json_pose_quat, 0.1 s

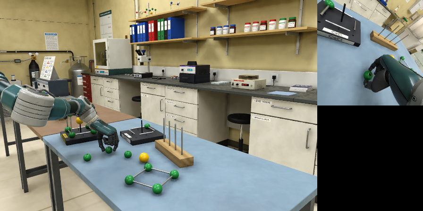R 486 -280 22, 0 1 -100, 83 -56 0, 19, tips 15 24 124, 15 71 125, 6 44 74, -10 40 66, -21 39 59. Base. Camera 102 -1274 421, 54 82 -20, 83 -55 -2
{"arm": {"position": [0.486, -0.280, 0.022], "rotation": [0.002, -0.882, -0.471, -0.002], "gripper": 0.019, "thumb": [0.015, 0.024, 0.124], "index": [0.015, 0.071, 0.125], "middle": [0.006, 0.044, 0.074], "ring": [-0.010, 0.040, 0.066], "little": [-0.021, 0.039, 0.059]}, "base": [0.000, 0.000, 0.000]}

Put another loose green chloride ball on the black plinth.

{"arm": {"gripper": 0.014, "thumb": [0.015, 0.027, 0.125], "index": [0.015, 0.068, 0.125], "ring": [-0.010, 0.040, 0.065]}}
